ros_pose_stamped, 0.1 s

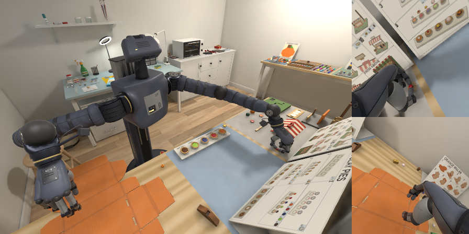R 311 -519 171, 0 0 -100, 93 -37 0, 39, tips 15 20 125, 23 74 126, 6 74 126, -10 40 66, -21 39 60. L 765 275 1, 0 0 -100, -96 29 0, 1, tips 17 -33 107, 18 -56 109, 6 -43 74, -10 -40 66, -22 -39 59. Base. Camera 695 -490 621, -53 63 -57, 78 63 -3
right_pose: {position: {x: 0.3105, y: -0.5194, z: 0.1708}, orientation: {x: -0.829, y: -0.560, z: 0.001, w: 0.001}}
right_gripper: {position: 0.0393}
right_thumb: {thumb_x: 0.0153, thumb_y: 0.0196, thumb_z: 0.1248}
right_index: {index_x: 0.0233, index_y: 0.0738, index_z: 0.1260}
right_middle: {middle_x: 0.0060, middle_y: 0.0740, middle_z: 0.1256}
right_ring: {ring_x: -0.0101, ring_y: 0.0404, ring_z: 0.0660}
right_little: {little_x: -0.0213, little_y: 0.0387, little_z: 0.0595}
left_pose: {position: {x: 0.7650, y: 0.2749, z: 0.0012}, orientation: {x: 0.595, y: -0.804, z: -0.001, w: 0.001}}
left_gripper: {position: 0.0012}
left_thumb: {thumb_x: 0.0170, thumb_y: -0.0334, thumb_z: 0.1074}
left_index: {index_x: 0.0184, index_y: -0.0558, index_z: 0.1092}
left_middle: {middle_x: 0.0064, middle_y: -0.0433, middle_z: 0.0741}
left_ring: {ring_x: -0.0098, ring_y: -0.0402, ring_z: 0.0658}
left_little: {little_x: -0.0216, little_y: -0.0390, little_z: 0.0595}
base: {forward: 0.0000, left: 0.0000, turn_left: 0.000}

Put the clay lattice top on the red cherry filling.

right_gripper: {position: 0.0394}
right_thumb: {thumb_x: 0.0152, thumb_y: 0.0189, thumb_z: 0.1249}
right_ring: {ring_x: -0.0100, ring_y: 0.0397, ring_z: 0.0659}
right_little: {little_x: -0.0207, little_y: 0.0388, little_z: 0.0587}
left_pose: {position: {x: 0.7649, y: 0.2751, z: 0.0011}, orientation: {x: 0.595, y: -0.804, z: -0.001, w: 0.002}}
left_gripper: {position: 0.0000}
left_thumb: {thumb_x: 0.0181, thumb_y: -0.0355, thumb_z: 0.1053}
left_index: {index_x: 0.0194, index_y: -0.0540, index_z: 0.1065}
left_middle: {middle_x: 0.0064, middle_y: -0.0433, middle_z: 0.0721}
left_ring: {ring_x: -0.0098, ring_y: -0.0402, ring_z: 0.0638}
left_little: {little_x: -0.0206, little_y: -0.0390, little_z: 0.0575}
